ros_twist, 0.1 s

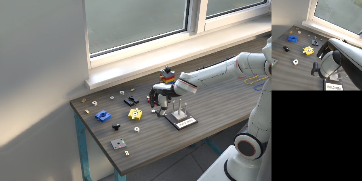R 540 12 82, 15 20 -97, 88 -47 4, 15, tips 24 41 155, 24 93 157, 9 62 105, -14 57 93, -31 55 84. Base. Camera -245 1021 1128, 54 -60 -59, -74 -67 0

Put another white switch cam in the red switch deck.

twist: {linear: {x: 0.001, y: 0.038, z: -0.022}, angular: {x: 0.00, y: 0.01, z: -0.23}}
gripper: {position: 0.015}
thumb: {thumb_x: 0.000, thumb_y: 0.000, thumb_z: 0.000}
index: {index_x: 0.000, index_y: 0.000, index_z: 0.000}
middle: {middle_x: 0.000, middle_y: 0.000, middle_z: 0.000}
ring: {ring_x: 0.000, ring_y: 0.000, ring_z: 0.000}
little: {little_x: 0.000, little_y: 0.000, little_z: 0.000}
cmd_vel: {linear: {x: 0.000, y: 0.000}, angular: {z: 0.00}}
